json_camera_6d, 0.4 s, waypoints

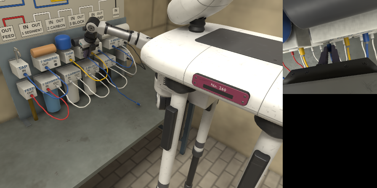R -331 -234 1274, -34 59 73, 68 -38 63, 12. Base. Camera 855, 3 -83 -55
{"arm": {"position": [-0.331, -0.234, 1.274], "rotation": [-0.648, -0.710, 0.275, 0.682, -0.380, 0.625], "gripper": 0.012}, "base": [0.000, 0.000, 0.000]}

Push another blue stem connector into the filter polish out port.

{"arm": {"position": [-0.339, -0.238, 1.281], "rotation": [-0.646, -0.713, 0.272, 0.682, -0.379, 0.625], "gripper": 0.000}, "base": [0.000, 0.000, 0.000]}
